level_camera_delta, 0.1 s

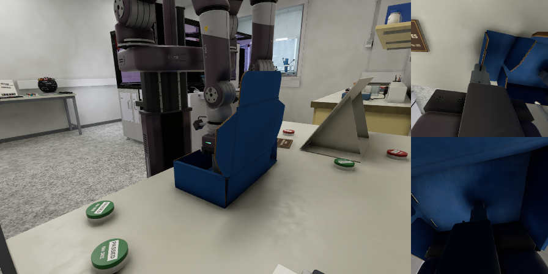R 34 269 536, 0 100 0, -61 0 -79, 0. L 174 211 699, 0 100 1, -62 0 -79, 2. Base. Camera 283, 0 28 96, 100 2 0

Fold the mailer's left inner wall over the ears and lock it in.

R499508500500500500501 L501501499500500500498 B500500500
